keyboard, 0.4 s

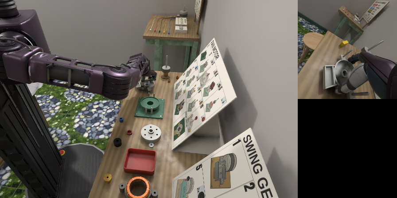R -8 560 812, 0 100 0, 49 0 87, 71, tips 13 -2 105, 20 81 105, 5 82 105, -8 34 51, -18 33 46. Base. Camera 578, 0 63 78, 100 0 0

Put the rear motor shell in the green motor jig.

> r28 s8 e2 x15 thumb 0 -3 1 index -1 2 0 middle 0 1 1 ring 0 1 -3 little 0 1 -1
